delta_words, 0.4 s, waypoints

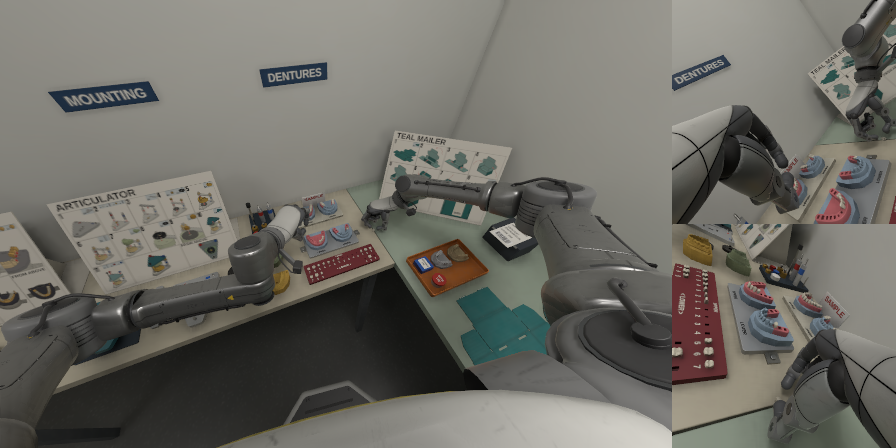R 149 668 570, -6 99 -13, -95 -2 32, 7, tips 17 34 122, 18 68 124, 7 47 80, -10 43 72. L -93 503 432, 16 85 49, -27 52 -81, 0, tips 18 -39 122, 19 -63 124, 7 -47 80, -11 -43 71. Base. Head -12 48. Camera 1526, 0 75 66, 100 0 0

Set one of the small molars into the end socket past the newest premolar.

R down 16 away 1 tipaway 0 open 1t500501500i500500500m500500500r500500499 L right 0t500500500i499500500m500500500r500500501 B500500500
